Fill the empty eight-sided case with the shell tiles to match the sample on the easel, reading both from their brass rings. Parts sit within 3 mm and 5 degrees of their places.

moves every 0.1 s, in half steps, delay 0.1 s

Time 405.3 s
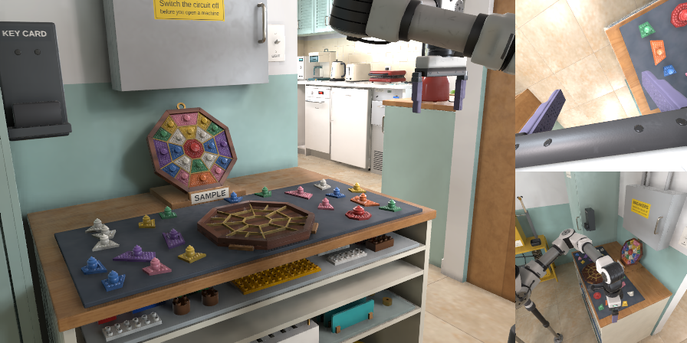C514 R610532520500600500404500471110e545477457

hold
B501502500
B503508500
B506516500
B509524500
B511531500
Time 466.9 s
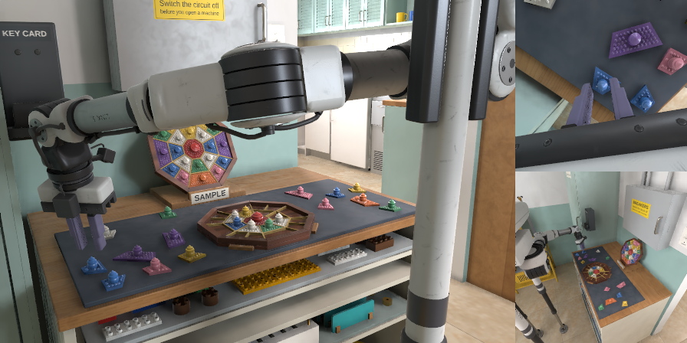C514 R424578433504598520598500483026e501506378

R501516502
R501530502
R501536502
R500530500
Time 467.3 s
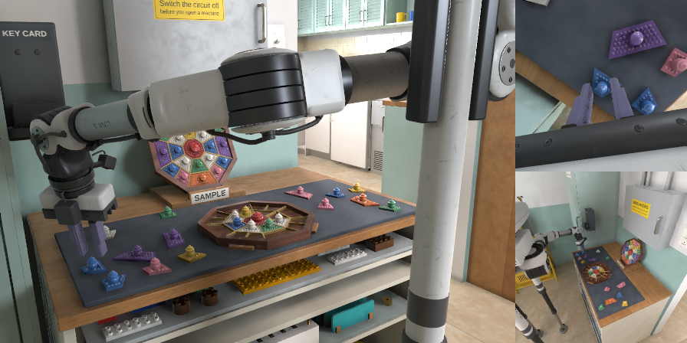C514 R425583433504598520598500482026e501508378

R500518500
hold
hold
R500500500500500500475
hold
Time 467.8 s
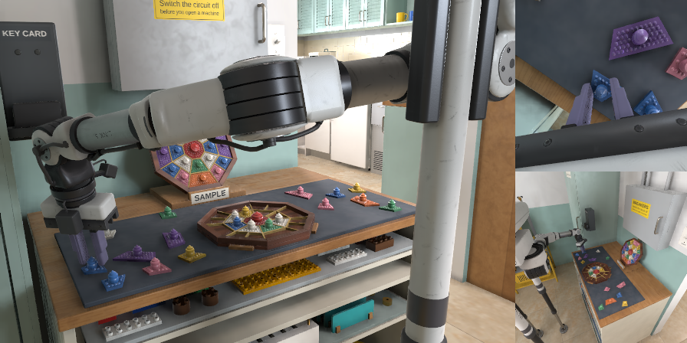C514 R425585433504598520598500482026e501509379

hold
hold
hold
hold
R500482500
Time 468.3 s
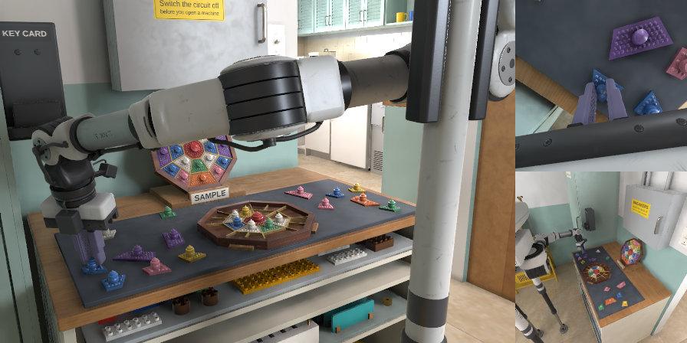C514 R425585433504598520598500483016e501509379

R500464500
R506452504
R518454511
R540456526500502500500
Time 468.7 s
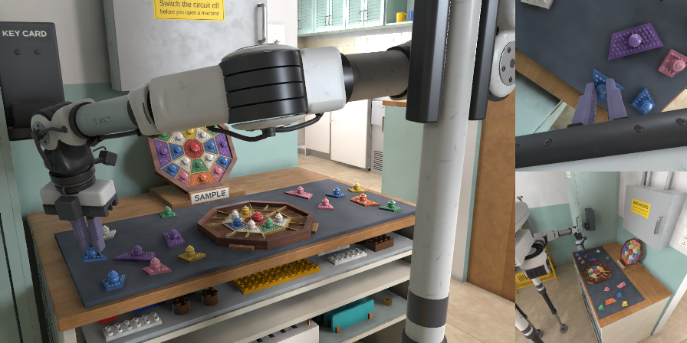C514 R427576435503598520598500483016e501505377

R562462540
R585474556500502500500
R599484565499502498500
R608492570499504498500
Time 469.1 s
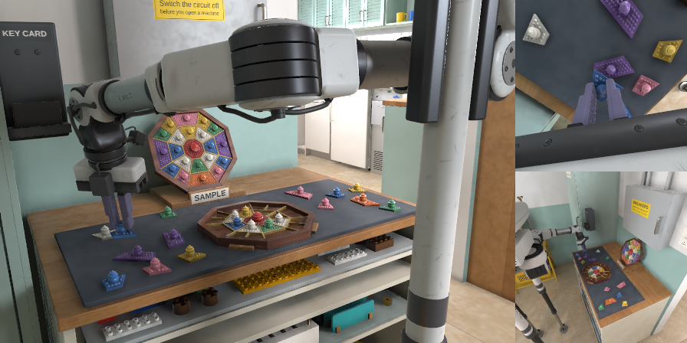C514 R442571444503598520598501481016e505499371

R608494570e510490484
R608496570
R606498570501502497500
R607502572
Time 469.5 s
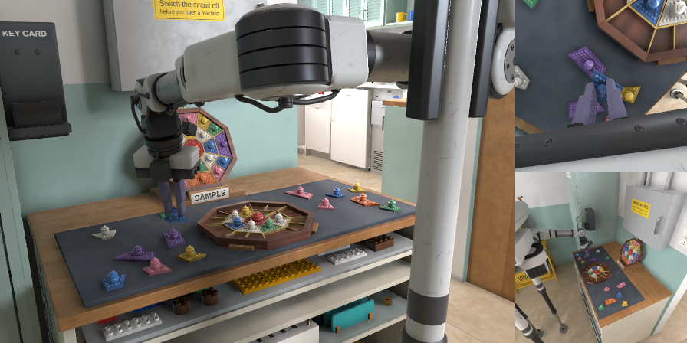C514 R467570460504598520598500479016e506496369

R607502572500504500500
R608504570500504500500
R608506570
R606510569
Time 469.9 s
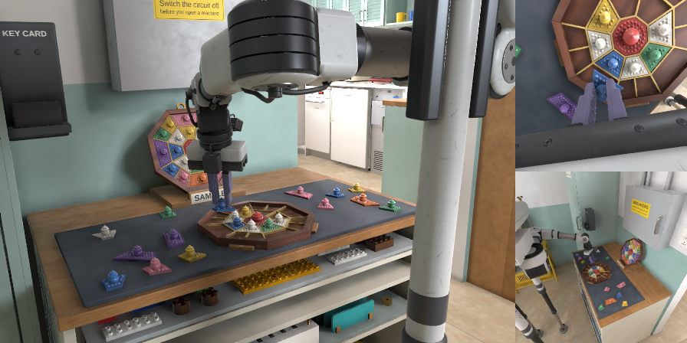C514 R489571475504598520597501478016e502494375

R604510569499502498500
R593508561499504498500
R578510551e478512549
R552516533
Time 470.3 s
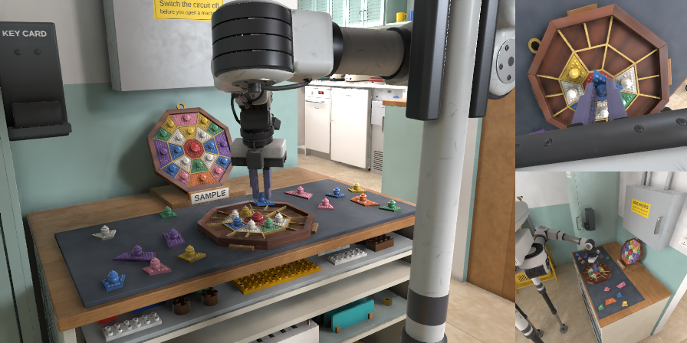C514 R507573486505598519597500476016e497495386

R531524519
R512528508
R503532503
R498522501
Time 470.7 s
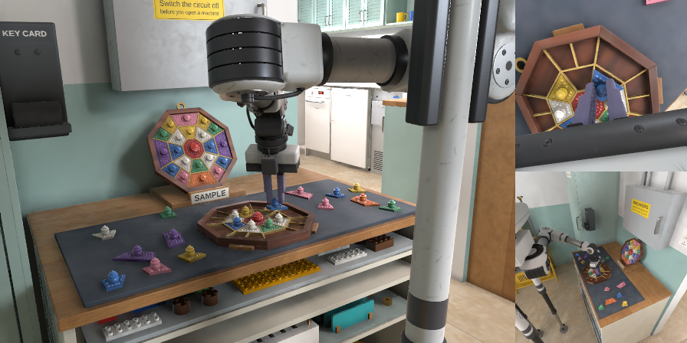C514 R509578488505598519597500476016e496498389

hold
hold
hold
R502502499
R502506499
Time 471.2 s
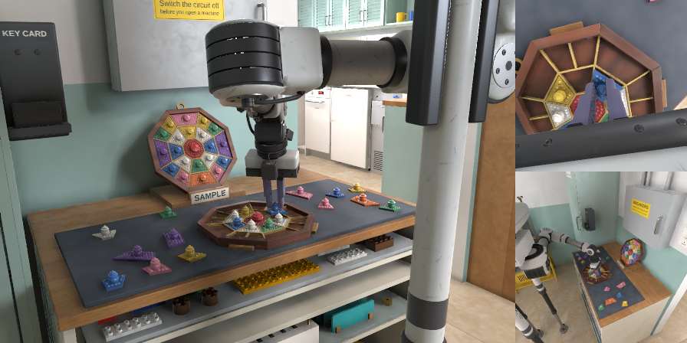C514 R509580488505598519597500476016e496499389

R502508499
R500510500
R500512500
R500512500
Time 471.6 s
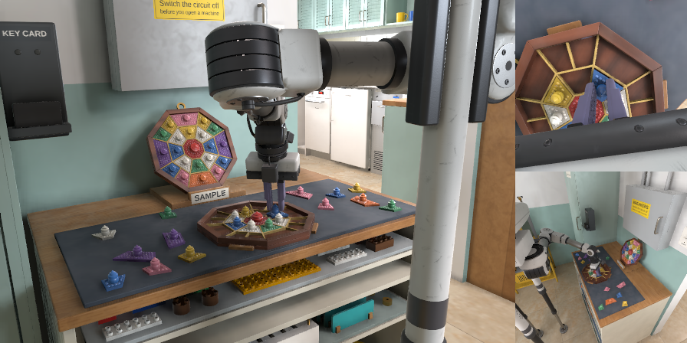C514 R509582488505598519597500476016e496500390

hold
hold
hold
R500502500
R500504500501500502510
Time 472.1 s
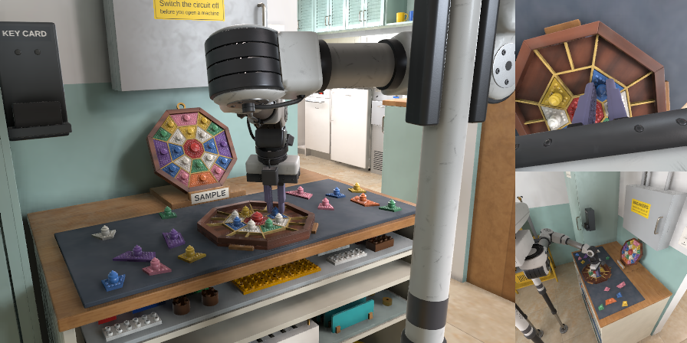C514 R509583488505598520597500476016e496501390

hold
hold
hold
hold
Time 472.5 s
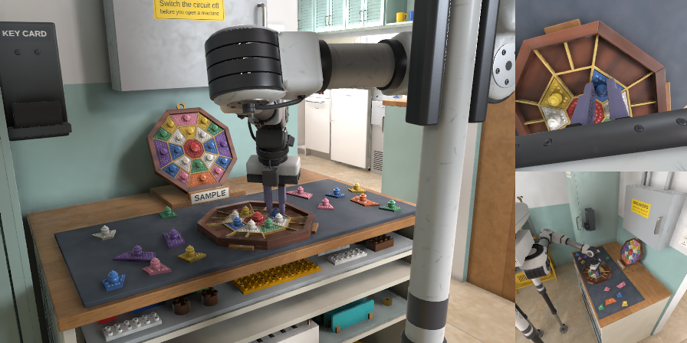C514 R509583488504598520597500476026e496501390

hold
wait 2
R500482500
R499464498
R490456498
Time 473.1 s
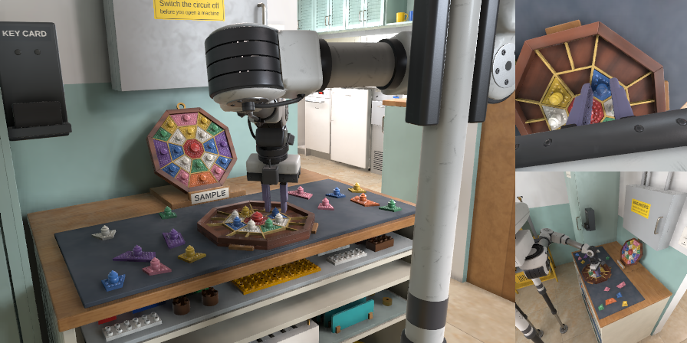C514 R509578488504598520597501476026e496499389

R479460496497500499500
R450472492494500501500
R423484484490500502500
R393490478486500504500
